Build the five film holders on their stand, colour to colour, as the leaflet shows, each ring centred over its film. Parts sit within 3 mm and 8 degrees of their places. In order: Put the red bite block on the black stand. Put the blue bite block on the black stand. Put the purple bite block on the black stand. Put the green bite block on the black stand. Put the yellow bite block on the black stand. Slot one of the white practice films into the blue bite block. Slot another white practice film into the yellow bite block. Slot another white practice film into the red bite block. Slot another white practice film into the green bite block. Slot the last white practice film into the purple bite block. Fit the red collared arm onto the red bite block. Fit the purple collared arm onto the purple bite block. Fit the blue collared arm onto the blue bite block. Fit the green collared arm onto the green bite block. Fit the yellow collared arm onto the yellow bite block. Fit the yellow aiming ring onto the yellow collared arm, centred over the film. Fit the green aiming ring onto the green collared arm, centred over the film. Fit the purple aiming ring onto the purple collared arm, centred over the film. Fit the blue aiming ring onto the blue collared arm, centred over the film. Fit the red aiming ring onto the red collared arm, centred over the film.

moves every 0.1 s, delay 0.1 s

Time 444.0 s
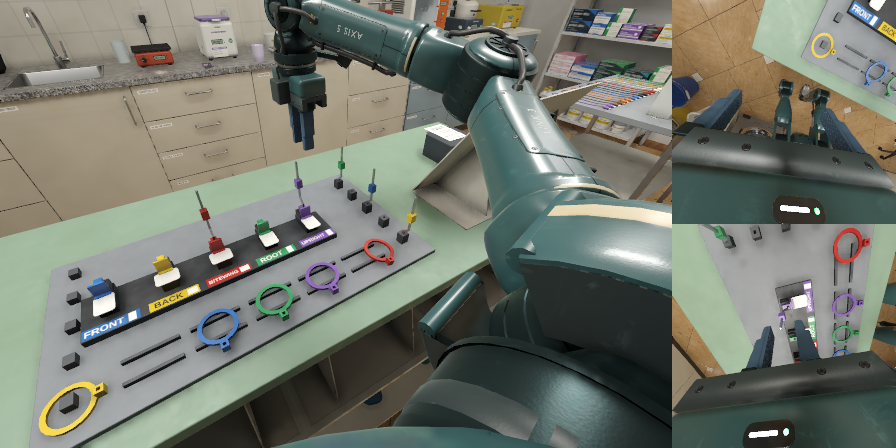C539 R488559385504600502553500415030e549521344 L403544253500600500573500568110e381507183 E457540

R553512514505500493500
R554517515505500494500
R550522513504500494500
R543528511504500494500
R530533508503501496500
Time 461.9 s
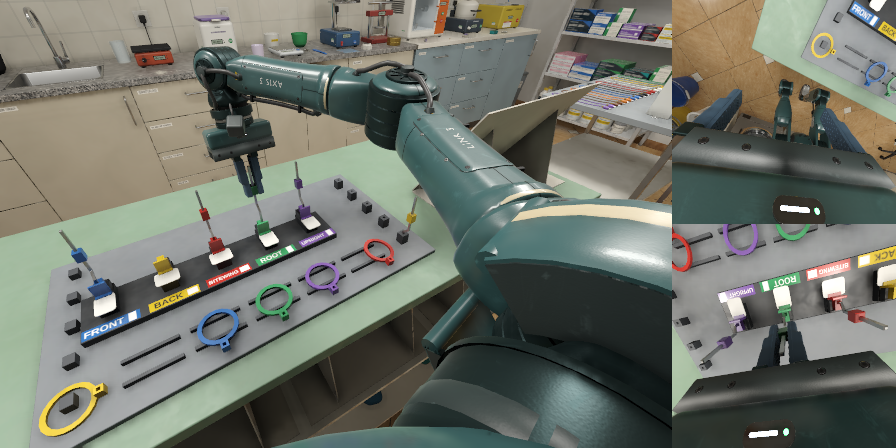C540 R459580369513598483416501446012e520530345 L403545253500600500573500568110e381507183 E457540

R500506500
R500506499
R501505498
R501505499
R500504500
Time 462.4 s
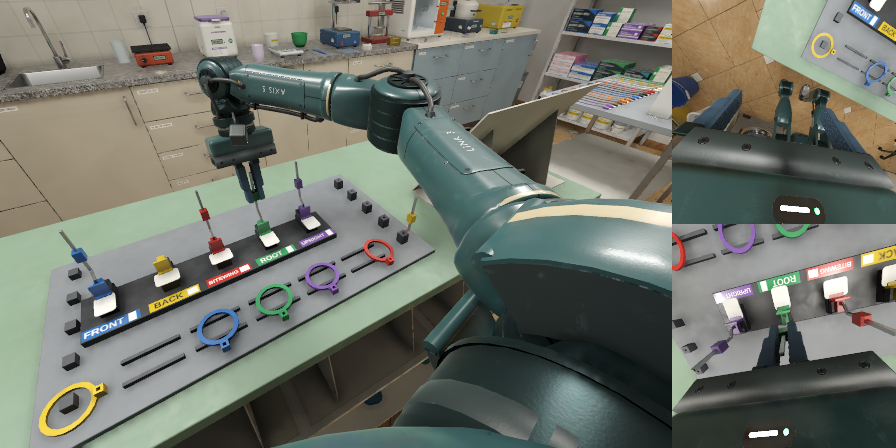C540 R460583369512598483416501446012e521531345 L403545253500600500573500568110e381507183 E457540

R500503500
R500503499
hold
hold
R500501500499500499518
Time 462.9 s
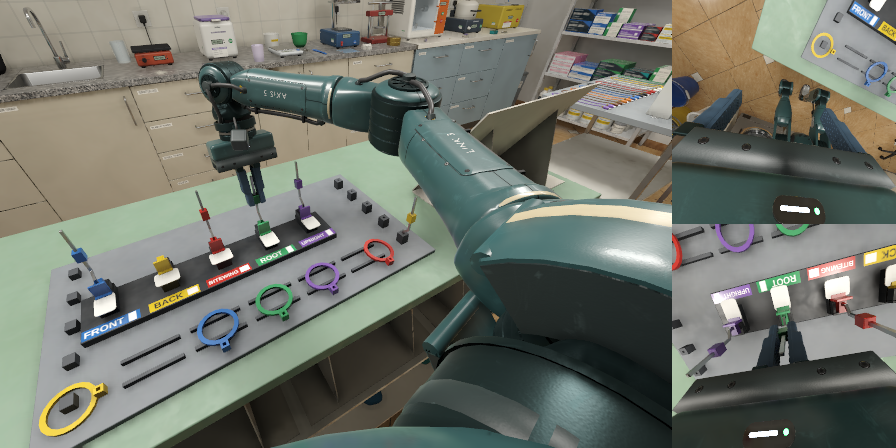C540 R460584369512598483416501446012e521532345 L403545253500600500573500568110e381507183 E457540

hold
R501501500500500500500
hold
R500498500
R499491500
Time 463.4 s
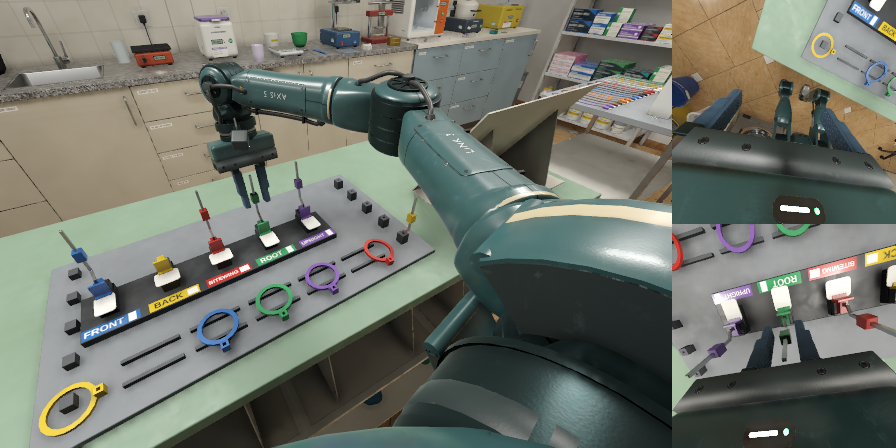C540 R460585369512598483416501446030e521532345 L403545253500600500573500568110e381507183 E457540

R500482500
R500471500
R501462500
R503457499
R507457499e502477496
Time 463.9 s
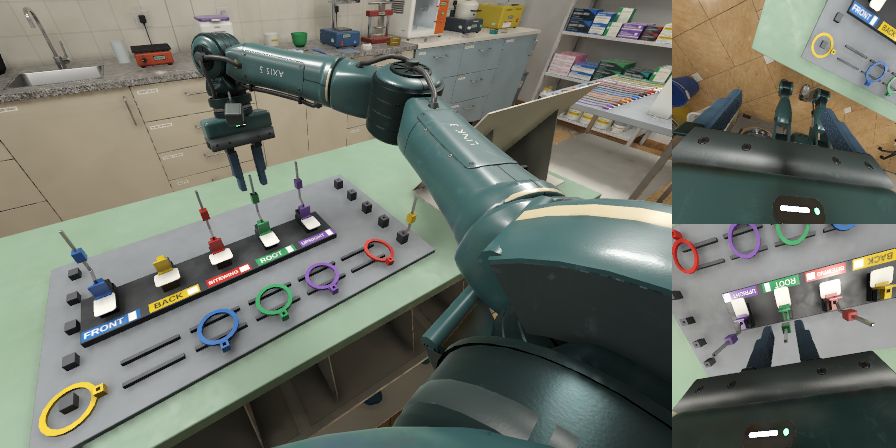C540 R460572369512598483416501446030e520527344 L403545253500600500573500568110e381507183 E457540

R520464499e517475498
R535474498e535477500
R547487498500500500500e550487501
R554498498
R557504498500500500500
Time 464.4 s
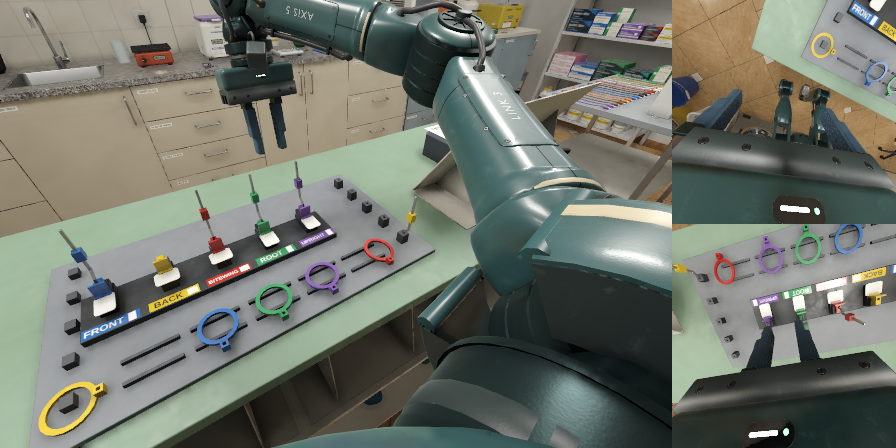C540 R477555368512598483416501447030e540516344 L403544253500600500573500568110e381507183 E457540

R558507497
R559508497501500500500
R559508498
R558507498
R556508497
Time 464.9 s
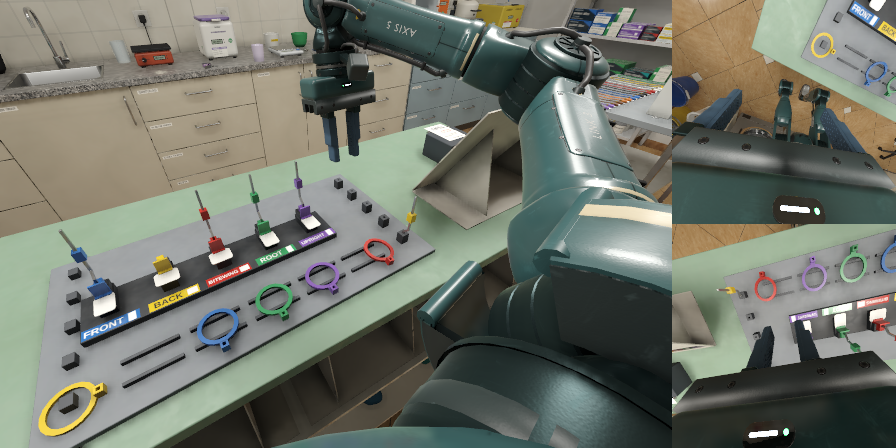C540 R510559366511598484415501447030e570524338 L403544253500600500573500568110e381507183 E457540

R550509498e538515481
R543509499e531509481
R537513499500500500500e527509481
R530523498
R522532499
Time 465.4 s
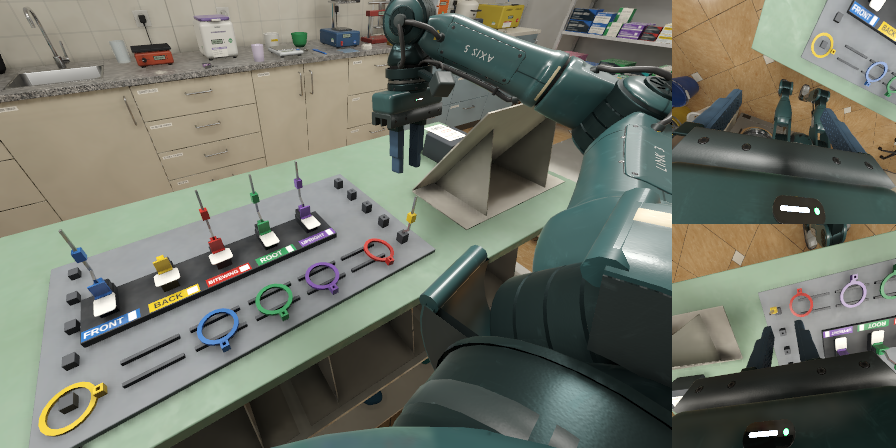C540 R533564365510598484416500446030e585530330 L403544253500600500573500568110e381507183 E457540

R512537500
R503536500
R500528500
R499517501
R499507500
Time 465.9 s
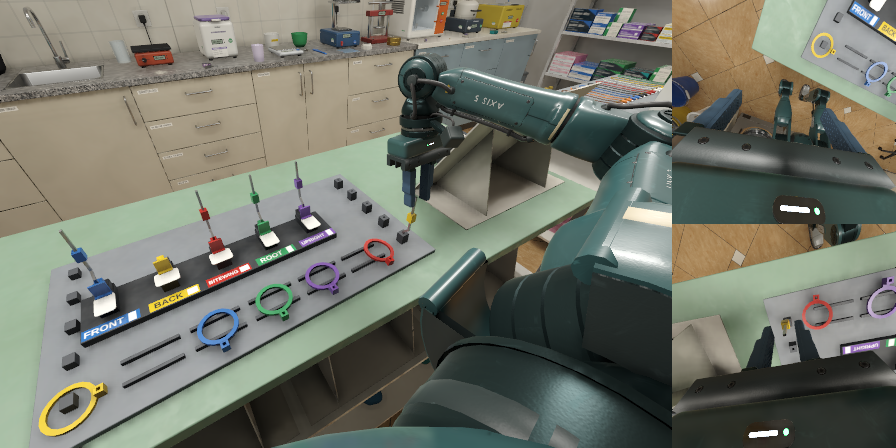C540 R539583365511598484416501446030e590536325 L403544253500600500573500568110e381507183 E457540

R500502500
hold
hold
R500507500501501500500
R500514500
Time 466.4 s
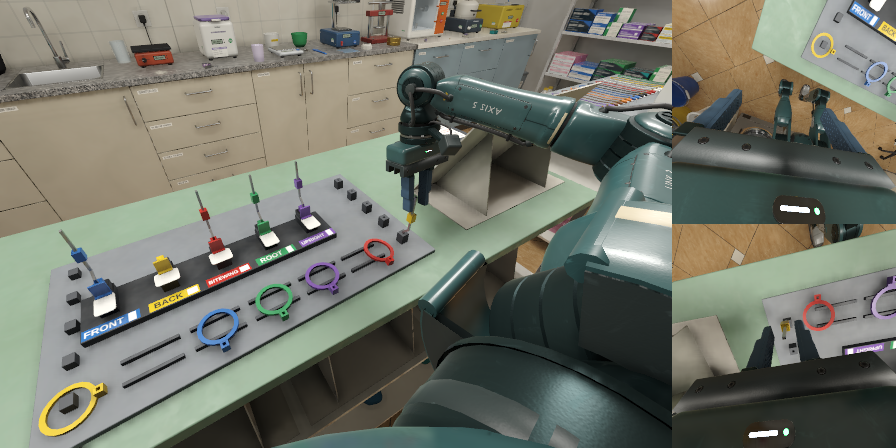C540 R539584365511598484415501447030e590536325 L403544253500600500573500568110e381507183 E457540

R500517500
R500517500
R500514500
R500510500
R500505500
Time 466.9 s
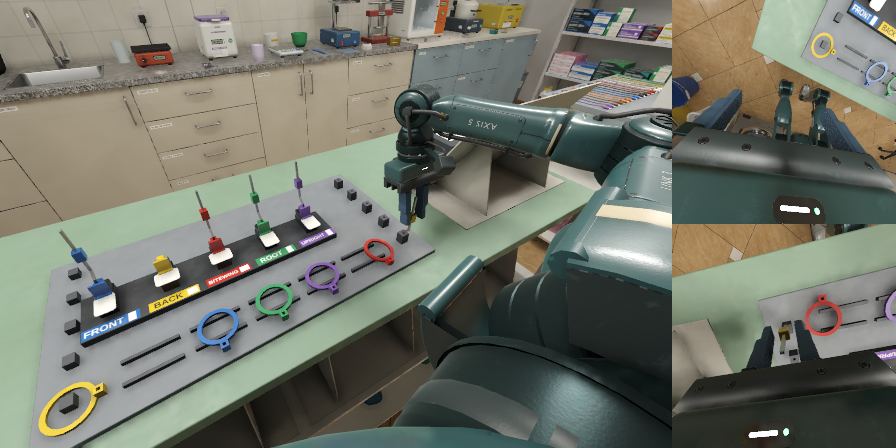C540 R539593365511598485415501447030e591537325 L403544253500600500573500568110e381507183 E457540

hold
hold
R500500500500500500470
hold
hold
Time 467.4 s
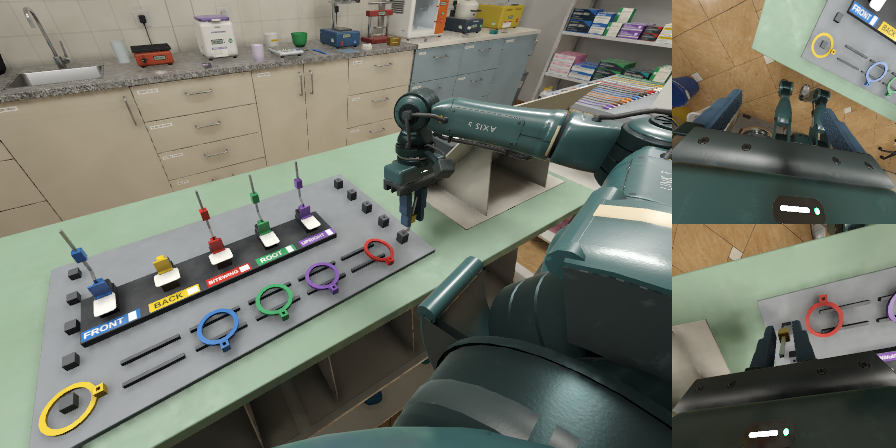C540 R539594365511598485415501447019e591537325 L403544253500600500573500568110e381507183 E457540

hold
hold
hold
R500495500
R500486500
R498478500500502500500
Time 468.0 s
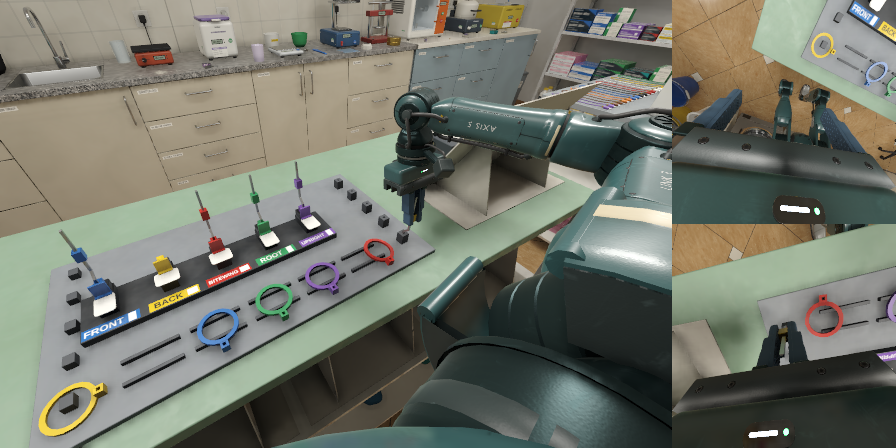C540 R539593365511598485415501447012e591537325 L403544253500600500573500568110e381507183 E457540

R495473499500504500500
R485475497502510500500
R471481495504521499500
R457488493506531498500
R448494491506537498500e476480517
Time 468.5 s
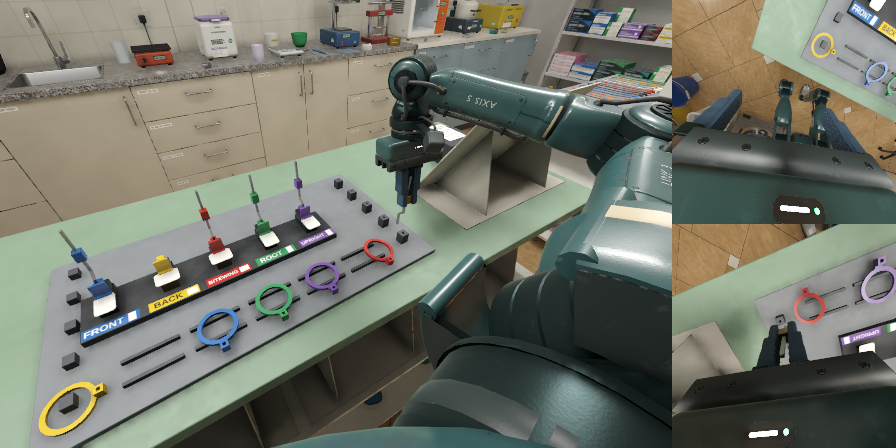C540 R529580363509599487405505470012e585532330 L403544253500600500573500568110e381507183 E457540

R445497490506541499500e471478518
R444497490506542500500e468479517
R444498490506542501500e464479516
R444498491506542501500
R443497491505542502500
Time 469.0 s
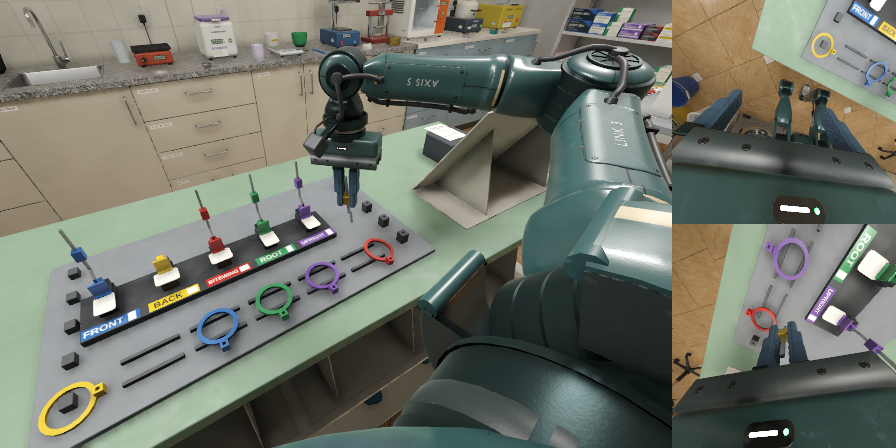C540 R502578359505600494408507539012e570522338 L403544253500600500573500568110e381507183 E457540

R443497490505542503500
R444498490504542504500
R444498491504542504500e453484503
R444497491504542505500e451484500
R443496491503542506500e451487497
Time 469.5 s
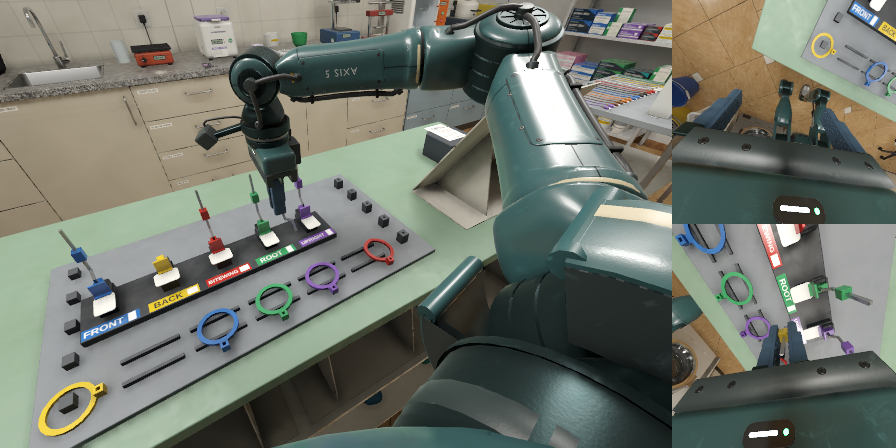C540 R467576353499600504472496596012e539511342 L403544253500600500573500568110e381507183 E457540

R444497491502542506500
R444498491502542506500
R443498491502541507500
R444497491502541508500
R448497492502538508500
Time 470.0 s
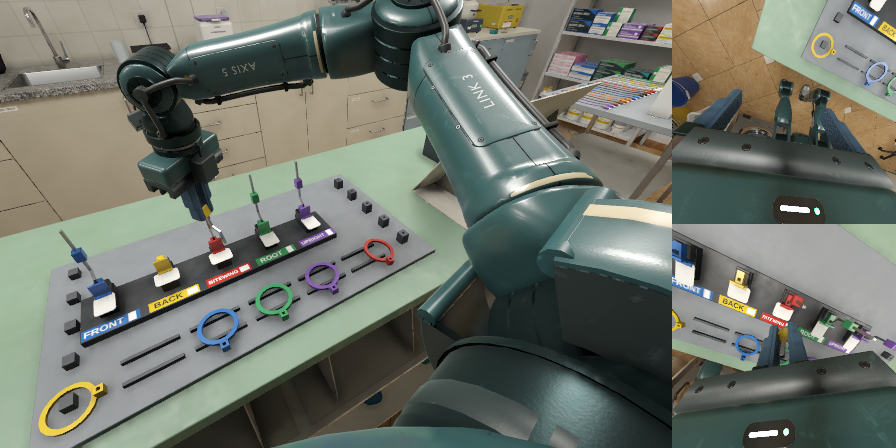C540 R436575348494599512549493587012e511508337 L403544253500600500573500568110e381507183 E457540

R455499493501533508500
R467503495500525507500
R480509498500515504500
R491509500501507502500
R497505501
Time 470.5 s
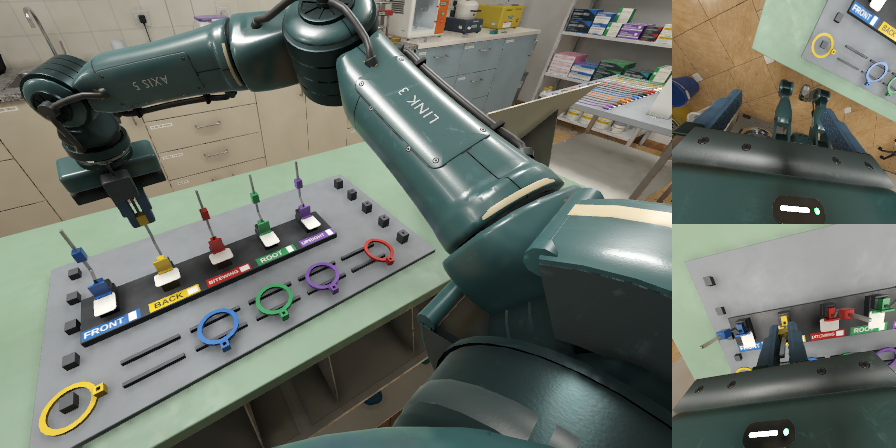C540 R417577345490598517584499555012e497511331 L403544253500600500573500568110e381507183 E457540

hold
hold
R500501501
R499502501500501500500
R499504501
R499506500
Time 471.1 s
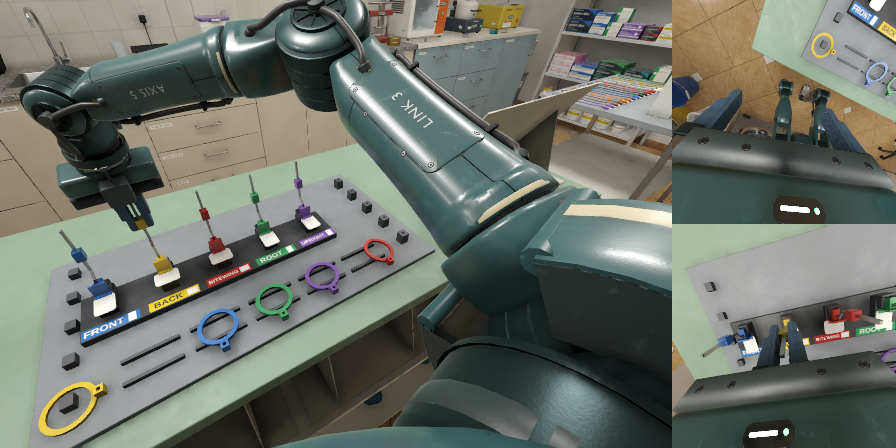C540 R417578345490598518585499553012e496511330 L403544253500600500573500568110e381507183 E457540

R500507500
R500507500
R501508500
R500508499500500500500
R501505499
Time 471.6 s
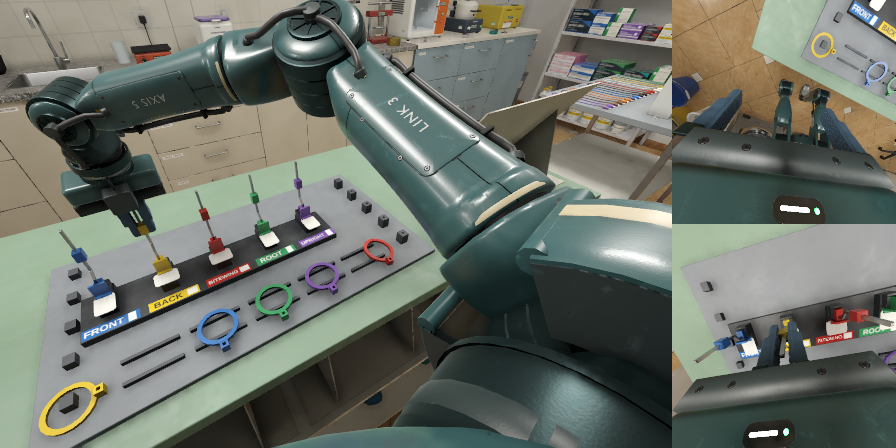C539 R417581345490598518585499553012e496513331 L403544253500600500573500568110e381507183 E457540

R501504498
R501504499
R500504500
R500503500
R500502499
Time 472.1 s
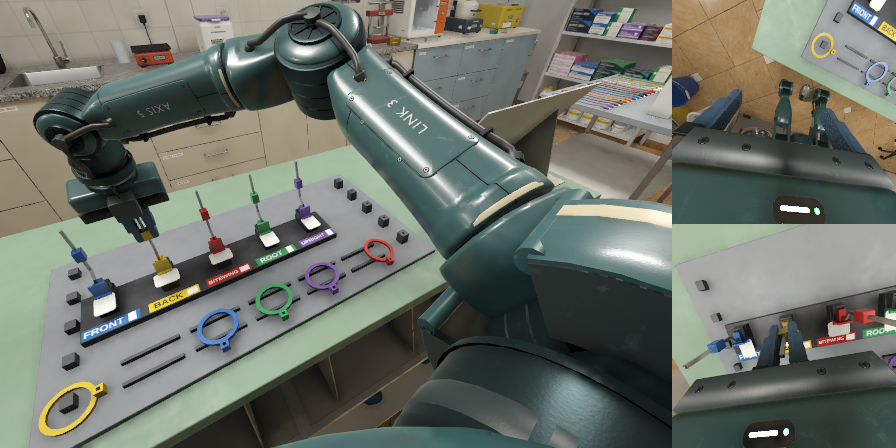C540 R417584345490598518585499553012e496514331 L403544253500600500573500568110e381507183 E457540

hold
hold
R500502500499500500517 L500500500500500500460
L500500500500500500460
R500501500500500500500 L500500500500500500460
